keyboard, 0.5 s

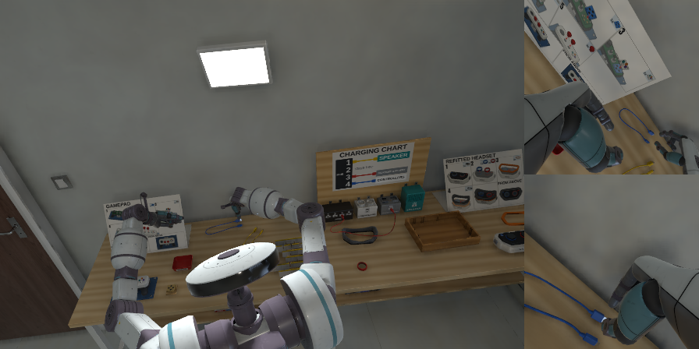R -296 1319 1516, -1 100 5, -26 -5 96, 10, tips 21 36 153, 23 79 155, 9 54 92. L -561 1154 1323, 88 40 27, 48 -77 -42, 18, tips 21 -31 153, 22 -85 155, 9 -54 93. Base. Camera 2186, -7 57 82, 99 12 0

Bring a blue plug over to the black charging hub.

R> a2 f25 w8 i2 j1
